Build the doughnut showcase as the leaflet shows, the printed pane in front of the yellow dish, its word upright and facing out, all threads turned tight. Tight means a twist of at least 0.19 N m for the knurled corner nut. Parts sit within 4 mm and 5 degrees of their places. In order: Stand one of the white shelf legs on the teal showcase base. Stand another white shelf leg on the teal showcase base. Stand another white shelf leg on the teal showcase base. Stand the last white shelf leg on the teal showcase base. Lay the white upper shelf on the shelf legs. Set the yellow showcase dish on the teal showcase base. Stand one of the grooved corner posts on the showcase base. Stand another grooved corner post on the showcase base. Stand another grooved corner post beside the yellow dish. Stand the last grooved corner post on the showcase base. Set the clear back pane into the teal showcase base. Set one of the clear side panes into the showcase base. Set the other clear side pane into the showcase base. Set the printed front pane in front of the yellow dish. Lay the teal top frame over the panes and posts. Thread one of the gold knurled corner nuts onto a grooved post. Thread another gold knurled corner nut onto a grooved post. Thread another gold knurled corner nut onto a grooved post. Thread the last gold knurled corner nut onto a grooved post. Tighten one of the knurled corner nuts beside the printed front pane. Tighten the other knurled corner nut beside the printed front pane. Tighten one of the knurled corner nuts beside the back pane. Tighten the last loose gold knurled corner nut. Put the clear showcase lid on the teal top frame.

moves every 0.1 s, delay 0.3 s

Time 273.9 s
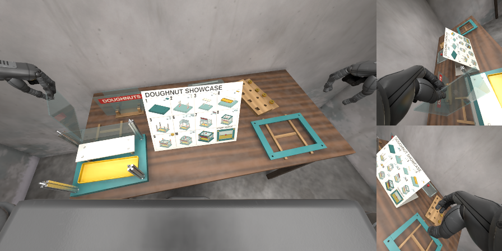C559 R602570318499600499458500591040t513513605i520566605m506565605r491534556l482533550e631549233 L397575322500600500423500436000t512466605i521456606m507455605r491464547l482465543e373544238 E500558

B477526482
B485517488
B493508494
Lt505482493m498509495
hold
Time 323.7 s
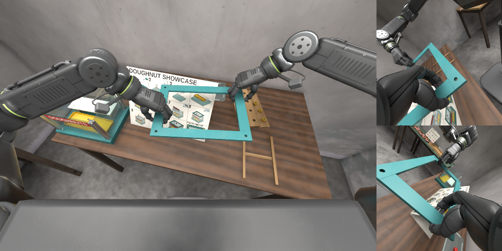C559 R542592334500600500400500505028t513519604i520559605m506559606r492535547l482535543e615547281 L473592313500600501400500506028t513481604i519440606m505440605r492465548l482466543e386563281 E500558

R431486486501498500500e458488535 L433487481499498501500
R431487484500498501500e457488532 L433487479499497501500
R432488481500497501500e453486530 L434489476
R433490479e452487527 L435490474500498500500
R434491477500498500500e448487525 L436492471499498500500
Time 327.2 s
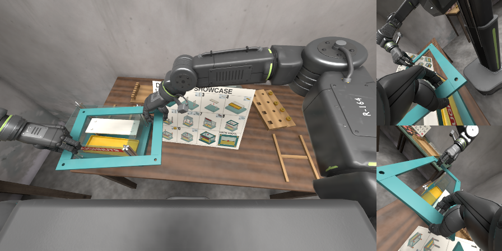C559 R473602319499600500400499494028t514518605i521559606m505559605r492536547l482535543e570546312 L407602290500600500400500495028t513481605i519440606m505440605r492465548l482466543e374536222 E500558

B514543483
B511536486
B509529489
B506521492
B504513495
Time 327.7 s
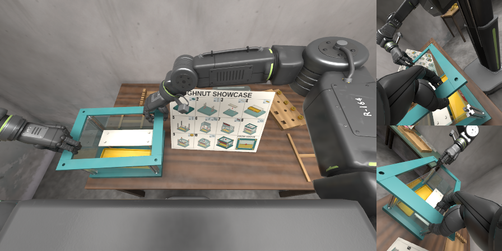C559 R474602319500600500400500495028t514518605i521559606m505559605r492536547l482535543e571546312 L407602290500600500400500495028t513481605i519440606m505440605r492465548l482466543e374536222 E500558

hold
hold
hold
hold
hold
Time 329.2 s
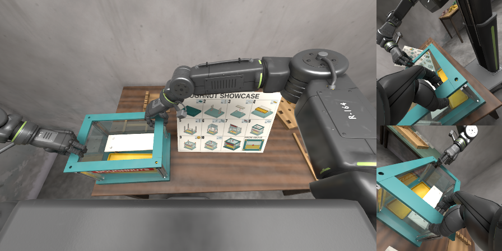C559 R472611320500600496400500495028t514518605i521558606m505559605r492536547l482535543e568552312 L406611291501600497400501495028t513481605i519440606m505440605r492465548l482466543e372538227 E500558

R502501499 L502499500
R503502499 L503500500500501500500
R504504499 L503502500
R503504499 L503503500
R502504499 L502503500
R502504499 L501503500
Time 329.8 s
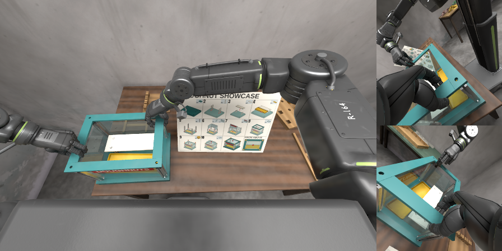C559 R473611320500600496400500495028t514518605i520559606m505559605r492536547l482535543e568552312 L406611291501600497400501495028t513481605i519440606m505440605r492465548l482466543e372539227 E500558

R501504499 L501504499
R501505499 L501505499
R501505499 L501505499
R501506499 L501506499
R501506499 L501506499
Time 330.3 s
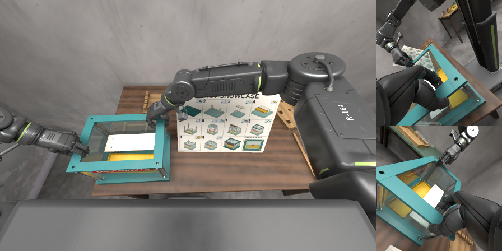C559 R473614320500600496400500495028t514518605i520559606m505559605r492536547l482535543e568554312 L406613291501600497400501496028t513481605i519440606m505440605r492465548l482466543e372539228 E500558

R502507499 L501506499t500491498i500507498m499506499r500499499l500499499
R502507499 L501506499
R502507499 L501506499
R501505499 L501505498
hold
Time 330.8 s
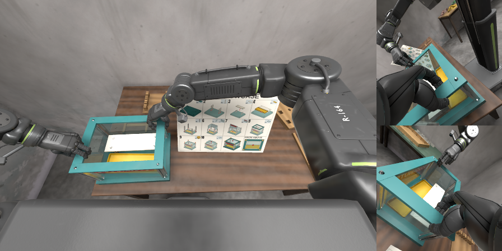C559 R473616320500600496400500495028t514518605i520558605m505559605r492536547l482535543e567555312 L406616291501600497400501496028t513481605i520441606m505441606r492465547l482465543e372540229 E500558

Rt500510498m499495499
L501500499
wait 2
Rt500505499i500497499m500497499 Lt500495499i500503499m500502499
Rt501500500i501500500m501500500 Lt500499500i500499500m500500501
Rt500499500i500501500m500501500 Lt500501500m500499500
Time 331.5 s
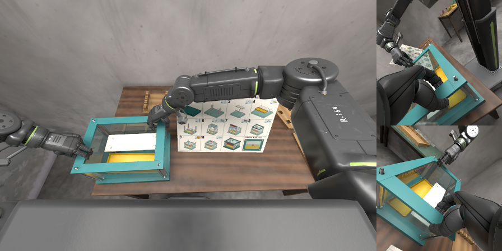C559 R473618320500600496400500495029t513518605i521559605m505559605r492536547l482535543e567556312 L406618291501600497400501496029t512482605i520440605m504440606r492464547l482465542e371541230 E500558

Rt500499500i500502500m500502500 Lt500502500i500498500m500498500
Rt500498500i499502500m500502500 Lt500502500i500498500m500498499
Rt500497500i500503500m500503500 L501499499t500503500i500497500m500497500
Rt500493500i500508500m500508500r500499503l500498502 Lt500508500i500492500m500492500r500500502l500501503
Rt500490500i500511500m500510500l500499502 Lt500510500i500490500m500490500r500501503l500501502
Rt500493500r500498506l500498505 Lm501492499r500502504l501502505
Rr500500504l500500503 Lr500500504l500501502
Rm500502500r500500502l500500502 Li500499500r500500503l501501504
Rr500500502l500500501 Lr500500503l500501503
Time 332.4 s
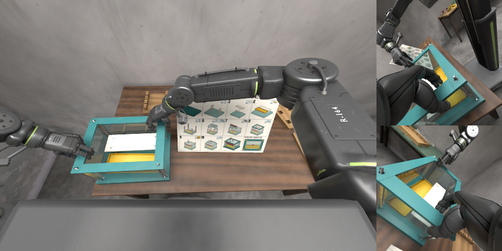C559 R473618320500600496400500495044t513511605i520568606m505568605r492535549l482534544e567557312 L406618291501600497400501496045t512489605i520432605m504432606r492465549l481465544e372541230 E500558

Rr500499503l501499503
Lr500500502
R501494499l500500501e498494501 L501494499l500500501
R501486499l500500501 L501485499r500500501
R507476499500502500500 L503477501500498500500
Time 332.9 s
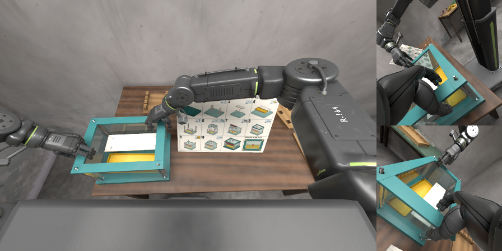C559 R473618320500600496400500495053t513507605i520572605m505572605r492534553l482534548e567557312 L406618291501600497400501496053t512494605i520428605m505428605r492466553l482467549e372541230 E500558

R518469499500505500500 L505473505500493500500
R533466498500510500500 L508473512500487500500
R547466498501513500500 L512476520501482500500
R557469498501516500500e555472479 L515480527501479500500
R563472498500517500500 L517484531501478500500
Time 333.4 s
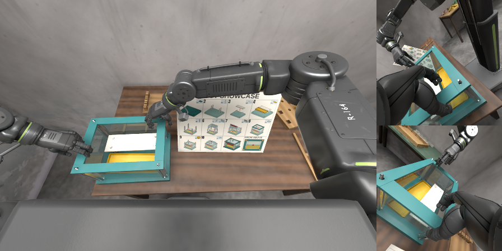C559 R475612320500600496400500497053t513507605i520572605m505572605r492534555l482533550e570552312 L407612292501600497400501493054t512494605i520428605m505428605r492466555l482468550e372539228 E500558

R565474497500517499500 L518487533500477500500
R566476497500517499500 L518489533501476500500
R567477497500517499500 L519491534501476500500
R568478497500517499500 L519492534501476500500
R568478497500517499500e552495446 L519493535501477500500
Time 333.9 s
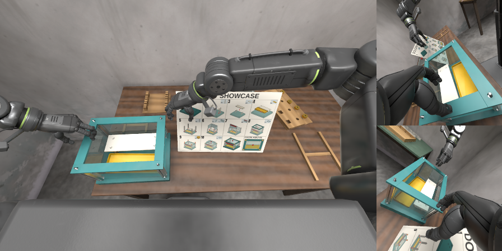C559 R496600320499600498402500518053t513507605i520572605m505572605r492534555l482533551e591542303 L412604303501600497406500466054t512494605i520428605m505428605r492466555l482468550e371540230 E500558

R568479498500517499500e547498443 L519494535501477500500
R568480498500517499500e542499440 L519496535501476501500
R568480498500517499500 L519497535501476501500
R568480497500517499500 L519498535502476501500t500499500
R568480497500517499500 L519499535502476501500
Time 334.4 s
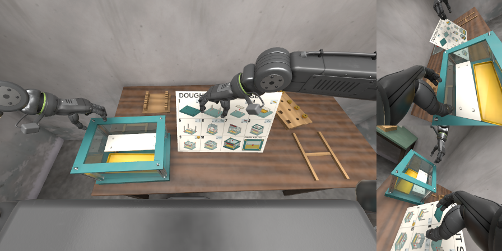C559 R523591319499600499409500541053t513507605i520572605m505572605r492534555l482533551e614540283 L419601317502600498422500437054t512494605i520428605m505428605r492466555l482468550e371545238 E500558

R568481497500517499500 L519500536502476501500
R568481498500518499500 L519502536501477501500
R568482498499518499500 L519505535501477500500
R568481498500517499500 L518508535501476501500
R568481498500517499500 L516514530501476501500
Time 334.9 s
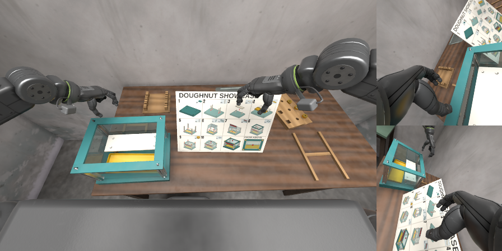C559 R547584319499600500420500560053t513507605i520572605m505572605r492534555l482533551e627543258 L426601330502600499445500417053t512493605i520428605m505428605r492466555l482468550e372554251 E500558

R568481497500517499500 L512521523501477501500
R568482497500517499500 L508525514501480501500e512516520
R567482497500517499500 L504525507501483501500
R560484497500516499500e498510482 L501518502501488501500
R549487498500513499500 L500511500
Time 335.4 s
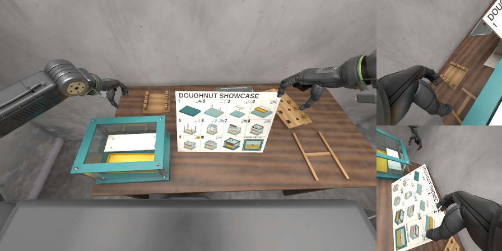C559 R577575318499600500439500579053t513507605i520572605m505572605r492534555l482533551e629549238 L433605345502600499478500403053t512493605i520428605m505428605r492466555l482468550e378564266 E500558

R534491498500509499500
R519495499
hold
hold
hold
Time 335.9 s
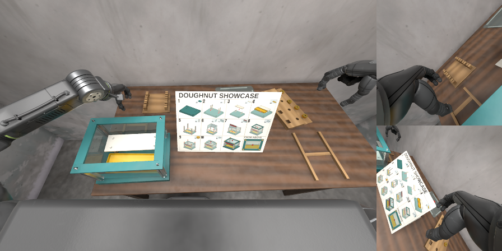C559 R600569318499600500456499590053t513507605i520572605m505572605r492534555l482533551e629552231 L434612348501600500494500400053t512493605i520428605m505428605r492466555l482468550e380568269 E500558

hold
hold
hold
R500500499 L500500498
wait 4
B502496497
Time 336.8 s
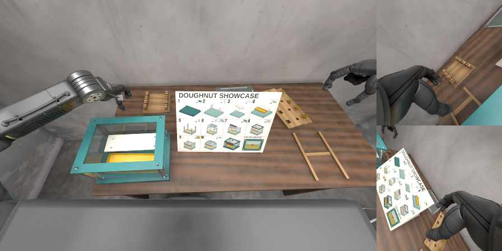C559 R602569318500600500457500590053t513507605i520572605m505572605r492534555l482533551e629552230 L434612347501600500494501400053t512493605i520428605m505428605r492466555l482468550e380568269 E500558

B504489493
Rt499500500 B508481488
B511473483
B514465477
B516457472
B518451468
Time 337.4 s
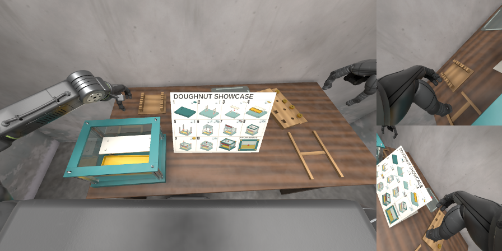C559 R603569318501600500457500591053t513507605i520572605m505572605r492534555l482533551e629552231 L435612348501600501494501400053t512493605i520428605m505428605r492466555l482468550e380568268 E500558

B520445465
B522441462
B523437460
B524434457
B525431456
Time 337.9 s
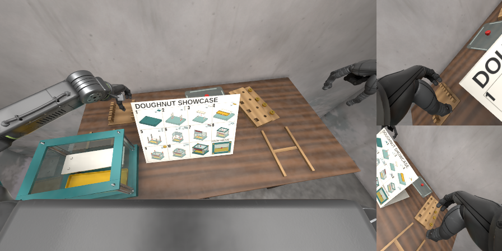C559 R602569318500600500457500591053t512507605i520572605m505572605r492534555l482533551e626552231 L434612347501600500494501400053t512493605i520428605m505428605r492466555l482468550e377568266 E500558

B525430455
B525430455
B525431456
B524433457
R499499498 B523436459
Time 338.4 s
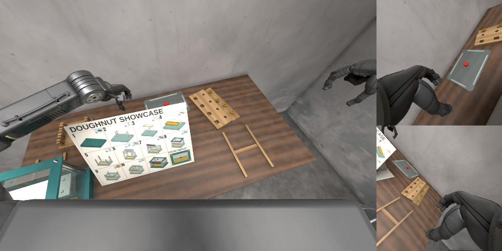C559 R602569318500600500457500590053t512507605i520572605m505572605r492534555l482533551e629552230 L434612347501600500494500400053t512493605i520428605m505428605r492466555l482468550e380568268 E500558

B522441462
B520446465
B518451468
B516457472
B514465477
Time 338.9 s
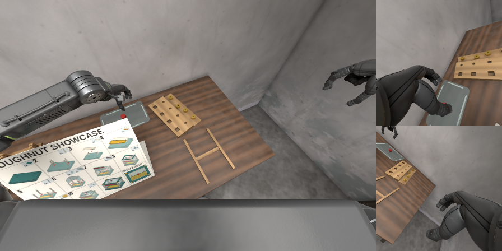C559 R602569318500600500457500590053t512507605i520572605m505572605r492534555l482533551e625552230 L434612347500600500494500400053t512493605i520428605m505428605r492466555l482468550e375568266 E500558

B511472482
B508480488
B504489493
hold
hold
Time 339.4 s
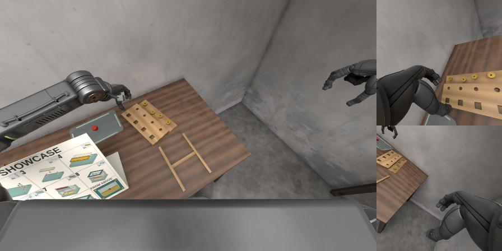C559 R602569318500600500457500590053t512507605i520572605m505572605r492534555l482533551e627552230 L434612347500600500494500400053t512493605i520428605m505428605r492466555l482468550e377568267 E500558

hold
hold
hold
hold
hold
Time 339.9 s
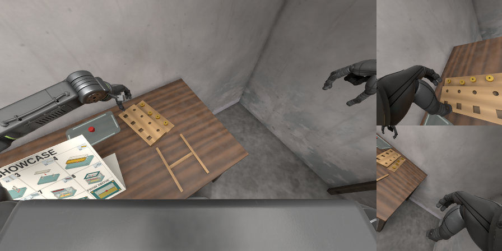C559 R602569318500600500457500590053t512507605i520572605m505572605r492534555l482533551e630552230 L434612347501600501494501400053t512493605i520428605m505428605r492466555l482468550e380568269 E500558

hold
hold
hold
hold
L503509506500495500500t500499500i500502500m500502500
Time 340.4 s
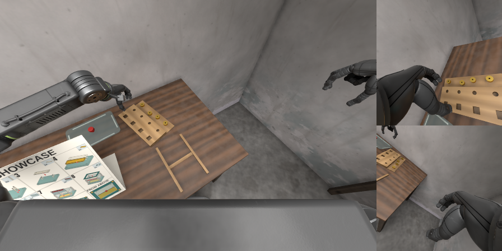C559 R602569318500600500457500590053t512507605i520572605m505572605r492534555l482533551e629552230 L434612347501600500494501400053t512493605i520428605m505428605r492466555l482468550e380568269 E500558

L507520514500490500500t500495500i500505500m500505500
L511533522500483500500i500505500
L513541528500479500500i500505500m500505500
L514545530500477501500t500496500i500505500m500505500
L515547531501476501500t500496500i500504500
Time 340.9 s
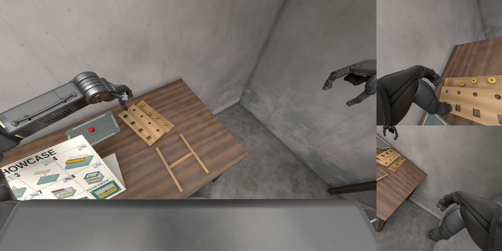C559 R602569318500600500457500590053t512507605i520572605m505572605r492534555l482533551e629552230 L435615349501600500498500400050t512492605i520430605m505430605r492466555l482468550e381570271 E500558

L515548530501476501500t500496500m500503500
L514549528501476501500t500497500i500502500
L513549526501477501500t500499500i500501500e547526524
L511549522501478501500t500497500i500502500m500501500e547523521
L508549514500483500500t500499500i500499500m500500501e538520514
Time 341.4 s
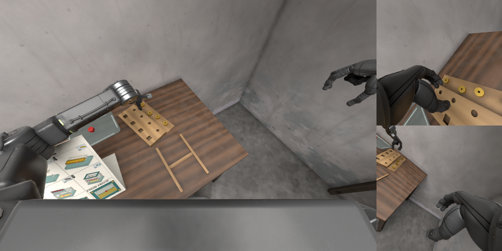C559 R602569318500600500457500590053t512507605i520572605m505572605r492534555l482533551e629552230 L441634363501600500532499405036t512485605i520437605m505437605r492466555l482468550e395583282 E500558

L497501501500500499500i500499500
R496497499 Lt500501500i500499500
hold
Lm500500499
R498499501
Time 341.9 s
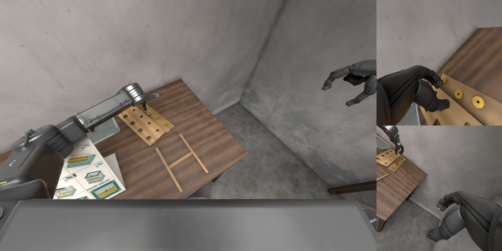C559 R602569318500600500457500590053t512507605i520572605m505572605r492534555l482533551e628552231 L442640367500600500542500409034t512483605i520437605m505437606r492466555l482468550e403588287 E500558

L499501500e499497502
Le498492504
L498500500e497489505
L498500500e497488505
hold
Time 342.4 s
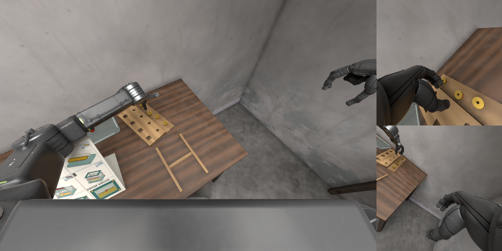C559 R602569318500600500457500590053t512507605i520572605m505572605r492534555l482533551e628552231 L442640368501600500542500409034t512484605i520437605m505437605r492466555l482468550e403587288 E500558

hold
hold
hold
L499491499
L499482499
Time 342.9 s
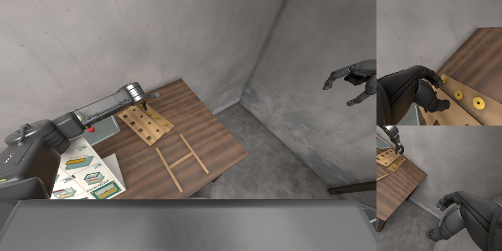C559 R602569318500600500457500590053t512507605i520572605m505572605r492534555l482533551e629552230 L443640367501600500542500409034t512484605i520437605m505437605r492466555l482468550e402584288 E500558

L499472499
L498467500e493483505
L492462504500498500500e492473509
L485460509500497500500e491465511
L479466513500495500500e492466509
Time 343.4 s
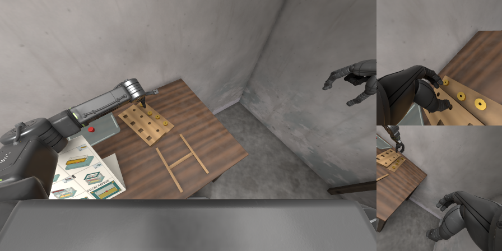C559 R602569318500600500457500590053t512507605i520572605m505572605r492534555l482533551e629552230 L443636367501600500542500409034t512484605i520437605m505437605r492466555l482468550e401582289 E500558

L478475514500496500500e494471507
L483486510500497500500
L490493505
L496497501500499500500
hold
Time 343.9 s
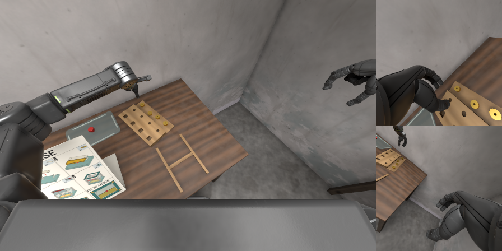C559 R602569318500600500457500590053t512507605i520572605m505572605r492534555l482533551e629552230 L436621371501600500546500411034t512484605i520437605m505437605r492466555l482468550e398571292 E500558

hold
hold
B498496500
B493485500
B486471499
B481460499
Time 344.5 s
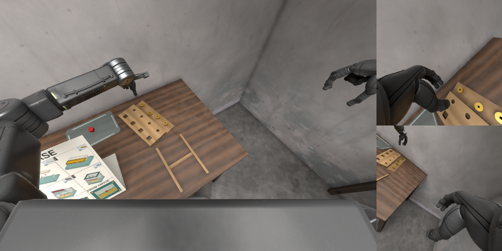C559 R602569318500600500457500590053t512507605i520572605m505572605r492534555l482533551e629552230 L435620372501600500547500412034t512484605i520437605m505437605r492466555l482468550e397568292 E500558

B479457499
B482463499
B488476499
L493504502
hold
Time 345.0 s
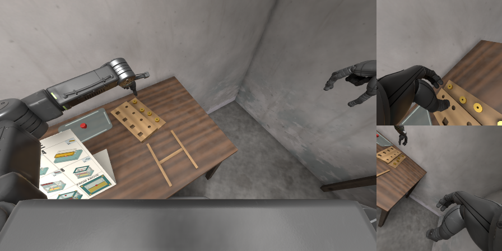C559 R603569317500600500458500591053t512507605i520572605m505572605r492534555l482533551e629553229 L435620372501600500547500412034t512484605i520437605m505437605r492466555l482468550e397568292 E500558

hold
hold
hold
hold
hold
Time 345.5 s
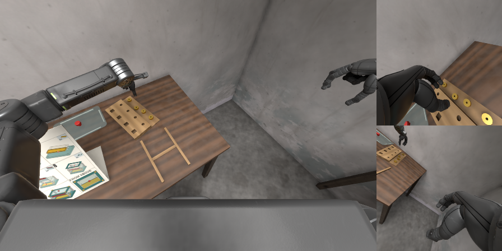C559 R602569318501600500457500590053t512507605i520572605m505572605r492534555l482533551e630552230 L435621372501600500547499412034t512484605i520437605m505437605r492466555l482468550e398568292 E500558

hold
hold
hold
hold
L496509501500499500500
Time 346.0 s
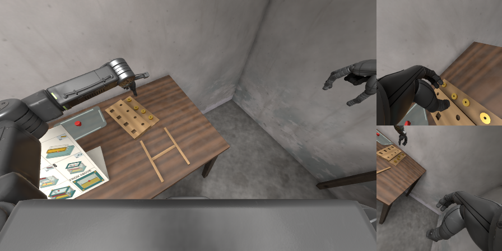C559 R602569318500600500457500590053t512507605i520572605m505572605r492534555l482533551e628552230 L435620372500600500547500412034t512484605i520437605m505437605r492466555l482468550e397568292 E500558

L490521505500498500500
L484535509500497500500
L481543511500496500500
L479548512500496500500
L479550512501496501500
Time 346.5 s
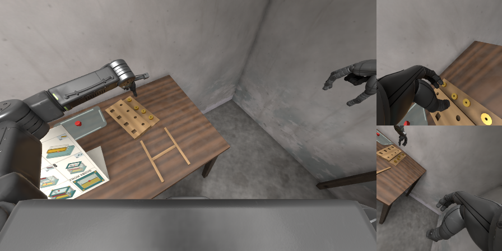C559 R602569318500600500457500590053t512507605i520572605m505572605r492534555l482533551e629552230 L434623373501600500548500412034t512484605i520437605m505437605r492466555l482468550e398569292 E500558

L481550511501496501500
L484548509501496501500e521518506
L489540505
L493531502501498500500
L497518500
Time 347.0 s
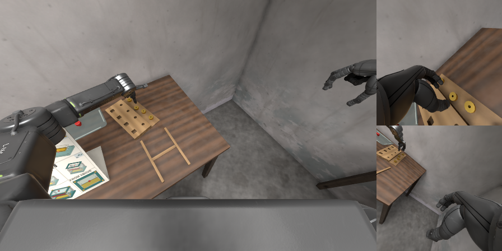C559 R602569318500600500457500590053t512507605i520572605m505572605r492534555l482533551e629552230 L426642378500600500553500415035t512484605i520437605m505437605r492466555l482468550e403577293 E500558

L499509499
hold
hold
hold
L499506500
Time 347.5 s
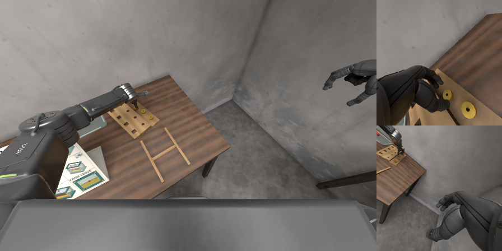C559 R602569318500600500457500590053t512507605i520572605m505572605r492534555l482533551e629552230 L424654380500600500555500416035t512484605i520437605m505437605r492466555l482468550e409582295 E500558

L498513500
L498518499
L499518499
L499512499
L499506499
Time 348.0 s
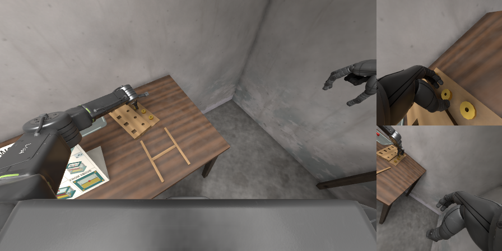C559 R602569318500600500457500590053t512507605i520572605m505572605r492534555l482533551e629552230 L423657380500600500555500416035t512484605i520437605m505437605r492466555l482468550e410583295 E500558

hold
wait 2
Lt500495500i500505500m500504500
hold
Lt500495500i500505500m500504500
Lt500495500i500505500m500504500
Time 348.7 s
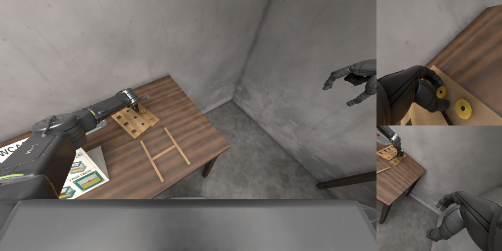C559 R602569318500600500457500590053t512507605i520572605m505572605r492534555l482533551e629552230 L423661380500600500555500416035t512484605i520437605m505437605r492466555l482468550e412585295 E500558

Lt500495500i500505500m500504500
Lt500495500i500505500m500504500
Lt500501500i500501500m500505500
Lt500495498i499503499m500502499
Lt501488496i499505498m500504498r500500498l501499498
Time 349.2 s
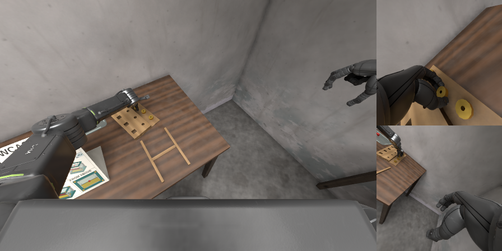C559 R602569318500600500457500590053t512507605i520572605m505572605r492534555l482533551e629552230 L423661380500600500555500416021t513478605i520444606m505443605r492466555l482468550e412585295 E500558

Lt502482495i499507498m500505498
L500494499t501484496m500506498r500500498
L500485499i499508498r500500498l500500498
L500472499500504500500t501487496m499507497r500500498
L500458499500509500500r500500498l500500498
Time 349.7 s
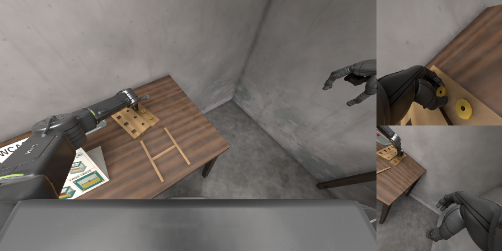C559 R602569318500600500457500590053t512507605i520572605m505572605r492534555l482533551e629552230 L423661380500600500555500416018t513476604i520446605m505444605r492466554l482467549e412585295 E500558

L497446498500513500500e469472494
L494439497500516500500t501486496r500500498l501499498e466467491
L485439493500518500500
L473444488499519499500
L460452483499519499500r500500498l500500498
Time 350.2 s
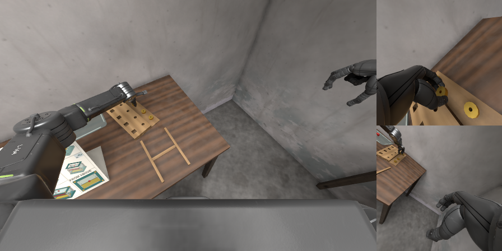C559 R602569318500600500457500590053t512507605i520572605m505572605r492534555l482533551e629552230 L423649380500600501549501413018t513476604i520446605m505444605r492466551l482467546e405580293 E500558

L451457481499519499500
L446462479500519500500
L443465478500519500500
L443467477500519500500r499499499l500499500
L442468477500519499500
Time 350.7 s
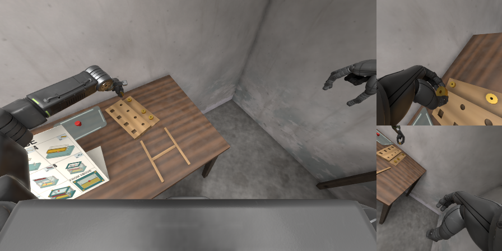C559 R602569318500600500457500590053t512507605i520572605m505572605r492534555l482533551e629552230 L412628376500600500525500403018t513476604i520446605m505444605r492466548l482466544e389567284 E500558

L442470478500519499500
L443471478500519500500
L449475480500517500500
L458479483500514500500
L471486488500509500500
